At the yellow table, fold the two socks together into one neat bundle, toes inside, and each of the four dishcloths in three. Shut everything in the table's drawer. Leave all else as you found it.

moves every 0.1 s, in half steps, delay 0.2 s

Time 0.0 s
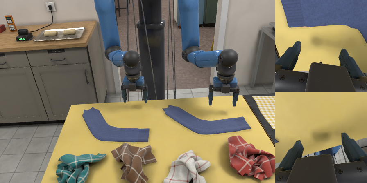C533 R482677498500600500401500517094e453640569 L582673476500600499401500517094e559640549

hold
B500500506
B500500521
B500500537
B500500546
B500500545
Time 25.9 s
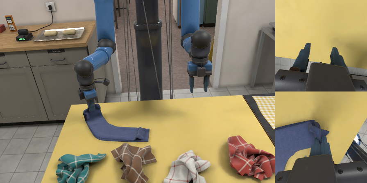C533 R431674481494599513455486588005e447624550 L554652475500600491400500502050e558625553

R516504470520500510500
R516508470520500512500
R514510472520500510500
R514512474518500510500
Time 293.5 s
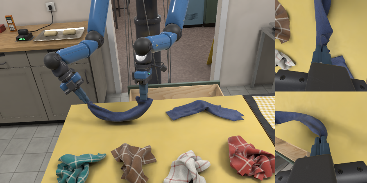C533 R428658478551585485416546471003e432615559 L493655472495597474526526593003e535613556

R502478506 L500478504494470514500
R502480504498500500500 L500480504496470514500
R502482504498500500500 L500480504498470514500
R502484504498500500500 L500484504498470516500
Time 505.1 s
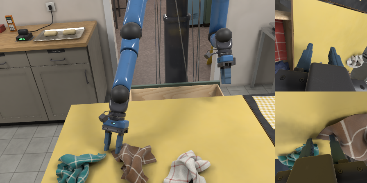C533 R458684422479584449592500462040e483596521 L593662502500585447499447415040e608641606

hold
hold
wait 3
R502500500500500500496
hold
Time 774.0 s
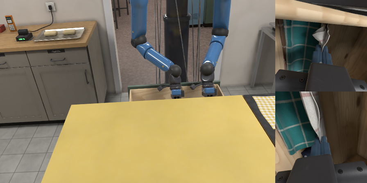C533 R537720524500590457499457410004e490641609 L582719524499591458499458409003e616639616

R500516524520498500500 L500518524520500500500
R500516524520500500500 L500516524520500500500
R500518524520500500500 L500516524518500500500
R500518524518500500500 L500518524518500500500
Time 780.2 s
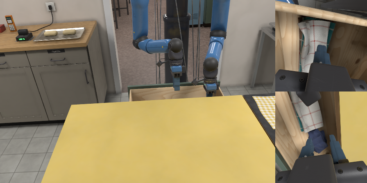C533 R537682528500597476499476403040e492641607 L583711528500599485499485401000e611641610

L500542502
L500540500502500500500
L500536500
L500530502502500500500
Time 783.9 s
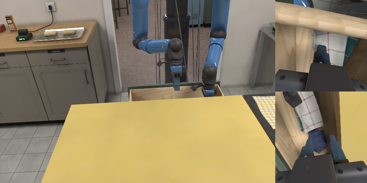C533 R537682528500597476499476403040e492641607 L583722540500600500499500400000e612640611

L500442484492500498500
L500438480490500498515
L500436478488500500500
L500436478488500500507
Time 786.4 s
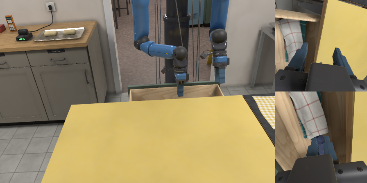C533 R544696529499598480499480402010e495642603 L593668518499590457499457410066e611639617

R520550504504500498500 L518474478490500500500
R518548502504500498500 L514474478492500500504
R514546502 L512474478494500498500
R512546502502500500500 L510472476492500498505
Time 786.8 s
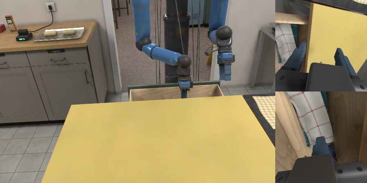C533 R549706529500599484499484401000e497642600 L597663513499587451499451413071e609640615

R512546502504500500500 L510470476492500500500
R512546502 L508470478492500500505
R512546502502500500500 L508472478494500500500
R510542502 L508474478494500500505
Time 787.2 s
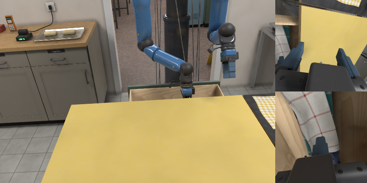C533 R552717530500599486499486401000e500642596 L599657508499585447499447415080e608641611

R508536502502500498500 L506476480494500500500
R506530502504500498500 L504480484496500500504
R504522502 L504486490
R502512504502500500500 L502492494498500500500
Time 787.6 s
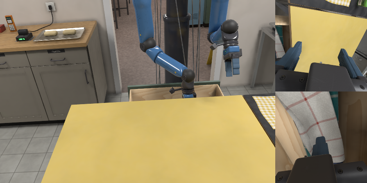C533 R554727530500599488499488401000e503641593 L600651503499582443499443418090e607641607

R502506508504500500500 L500496498
R500504512504500500500
R500502518504500500500
R500500522506500500500
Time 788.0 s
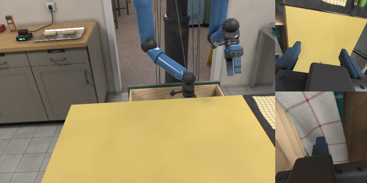C533 R555730531500600491499491400000e504641592 L601649501499581442499442419094e607641605

R500500520506500500500
R500502518504500500500
R500504516504500500500
R500504516504500500500
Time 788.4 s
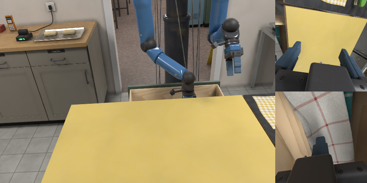C533 R555731536500600494499494400000e503641593 L601649501499581442499442419094e607641605

R500506514504500500500
R500508512504500500500
R500508510504500500500
R500508506504500500500
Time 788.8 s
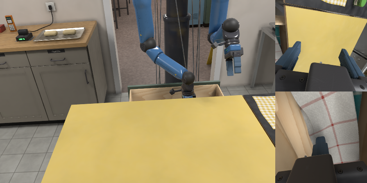C533 R555732539500600497499497400000e503641593 L601649501499581442499442419094e607641605

R500508502
R500506502
R500504502
hold
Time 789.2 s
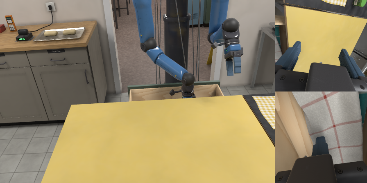C533 R555734540500600499499499400000e504641592 L601649501499581442499442419094e607641605

hold
hold
R500494500
R500486500
R500478500
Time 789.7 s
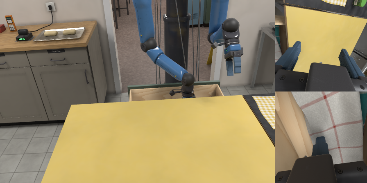C533 R555734540500600499499499400000e504641592 L601649501499581442499442419094e607641605

R500472500
R498468500
R498464500
R500458498
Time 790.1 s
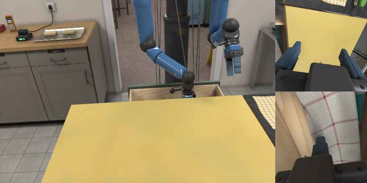C533 R555730540500600499499499400000e503641594 L601649501499581442499442419094e607641605

R500454498
R494448498
R488440498498500500500
R484430496494500500500
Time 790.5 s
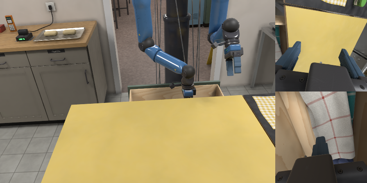C533 R554719540500600499499499400000e500642597 L601649501499581442499442419094e607641605

R478426496494500500500
R474428496494500500500
R470432498492500502500
R466442498492500502500
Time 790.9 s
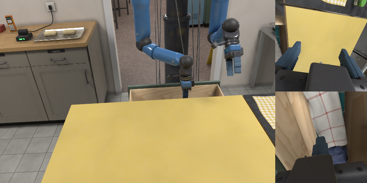C533 R551705539501600496499496400000e496642600 L601649501499581442499442419094e607641605

R462452502494500502500
R452458512496500500500
R442462520494500500500
R432468530494500502500
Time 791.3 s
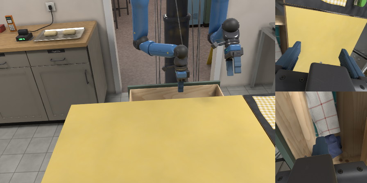C533 R542691540500600490499490400000e490641608 L601649501499581442499442419094e607641605

R426472538494500502500
R428480542494500500500
R434488544494500500500
R438496548
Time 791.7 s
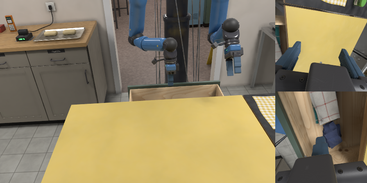C533 R529685546500599486499486401000e484638619 L601649501499581442499442419094e607641605

R442502552496500502500
R444506556494500500500
R444508560494500500500
R450510558
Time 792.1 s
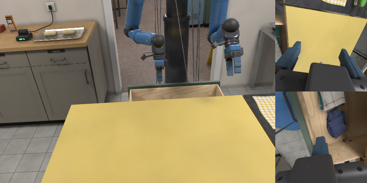C533 R515683557500599483499483401000e478630637 L601649501499581442499442419094e607641605

R460512550496500502500
R472514536
R482518522
R490526514
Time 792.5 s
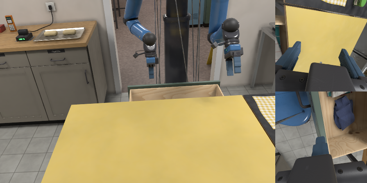C533 R504685569500598479499479402000e478618656 L601649502499581442499442419094e607641605

R494534510
R494542508
R496546506
R498540502
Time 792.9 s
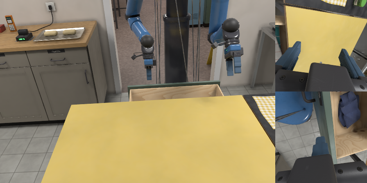C533 R502692573499598479499479402000e482615660 L601649501499581442499442419094e607641605

R498528500
R500514500
hold
hold
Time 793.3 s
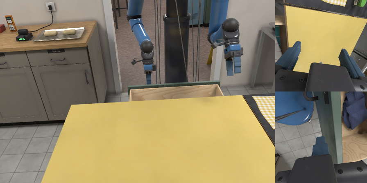C533 R501700574499598479499479402000e484616659 L601649501499581442499442419094e607641605

hold
R500498498
R500500494
R500500488498500500500
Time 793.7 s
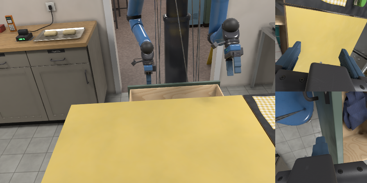C533 R501700574499598479499479402000e483617659 L601649501499581442499442419094e607641605

R498500482
R498500478496500500500
R498500476494500500500
R498502470490500500500
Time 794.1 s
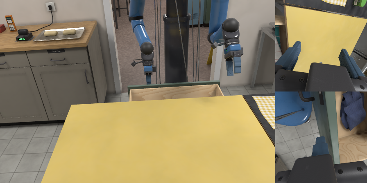C533 R501700570499598478499478402000e487618658 L601649501499581442499442419094e607641605

R498504462486500500500
R496506456484500500500
R496508454484500500500
R496508452482500500500
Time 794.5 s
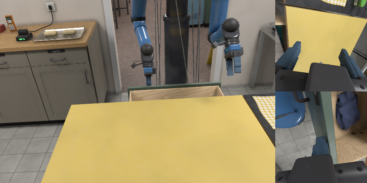C533 R501701564500595470499470405000e490620657 L601649502499581441499441419094e607641605

R498508452482500500500
R496508454482500500500
R496508454482500500500
R496506454482500500500
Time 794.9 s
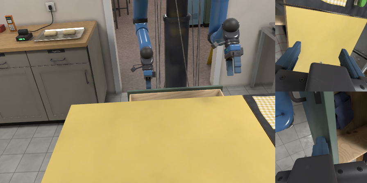C533 R500702554500591458500458409000e493622654 L601649502499581442499442419094e607641605

R496508454482500500500
R496510452482500500500
R498510454482500500500
R498508454482500500500
